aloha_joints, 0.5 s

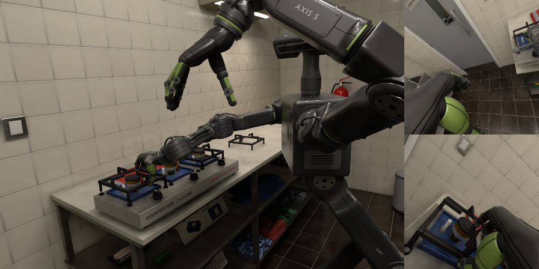R joints 82 -14 -90 56 19 -99 97, 622 73 1000, 39 -22 -89, 77 -45 45, 39, tips 15 9 124, 15 80 126, 6 45 62, -10 43 56, -22 42 51. L joints 27 115 16 100 115 -90 16, 327 429 1300, 0 0 -100, -100 0 0, 96, tips 15 12 123, 21 -106 124, 4 -106 125, -13 -107 122, -28 -104 102. Torso joints 428. Base. Camera 244 959 1350, 16 -96 -21, -99 -15 -6
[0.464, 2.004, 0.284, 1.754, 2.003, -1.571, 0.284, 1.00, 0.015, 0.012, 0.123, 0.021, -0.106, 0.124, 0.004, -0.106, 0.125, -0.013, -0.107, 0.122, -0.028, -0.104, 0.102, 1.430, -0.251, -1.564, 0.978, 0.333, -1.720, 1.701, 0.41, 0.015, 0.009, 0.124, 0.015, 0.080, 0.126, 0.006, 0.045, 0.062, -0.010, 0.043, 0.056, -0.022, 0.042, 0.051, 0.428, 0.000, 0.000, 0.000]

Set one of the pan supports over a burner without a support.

[0.465, 2.004, 0.284, 1.755, 2.003, -1.571, 0.285, 1.00, 0.015, 0.012, 0.123, 0.021, -0.106, 0.124, 0.004, -0.106, 0.125, -0.013, -0.107, 0.122, -0.028, -0.104, 0.102, 1.410, -0.254, -1.580, 0.975, 0.308, -1.717, 1.718, 0.25, 0.018, 0.046, 0.116, 0.018, 0.051, 0.119, 0.006, 0.045, 0.063, -0.010, 0.043, 0.055, -0.022, 0.042, 0.051, 0.428, 0.000, 0.000, 0.000]
